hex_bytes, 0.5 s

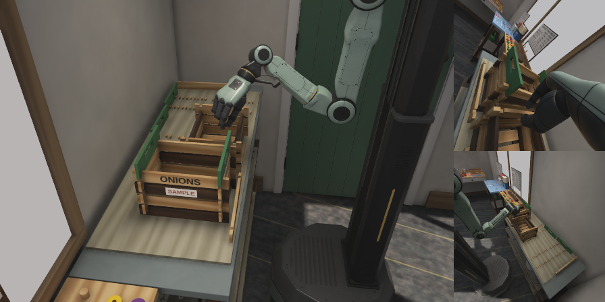R -9 719 1163, -26 96 -6, -60 -21 -77, 6, tips 19 38 149, 21 74 150, 8 52 90, -13 48 79. Base. Camera 948, 0 58 81, 100 1 0

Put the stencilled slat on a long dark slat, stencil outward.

7FB7FE7FE800800800F1D8008008008008008008008008008008008004278017FC
